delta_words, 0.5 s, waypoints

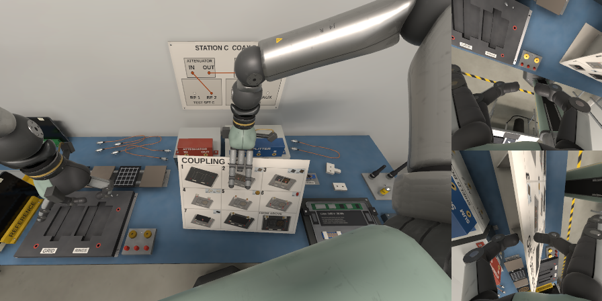R 46 483 338, -2 98 -22, -7 -22 -97, 22, tips 0 -21 128, 23 100 131, 0 18 130, -23 100 131. L -342 443 196, 0 100 0, 96 0 29, 22, tips 0 21 129, 23 -103 129, 0 -19 131, -23 -103 129. Base. Head -17 51. Camera 726, 0 78 63, 100 0 0

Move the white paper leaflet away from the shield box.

R down 8 near 5 tipaway 0 close 1t500501500i500503498m500500500r500503498 L right 0 tipaway 0 open 1t500500500i500500500m500500500r500500500
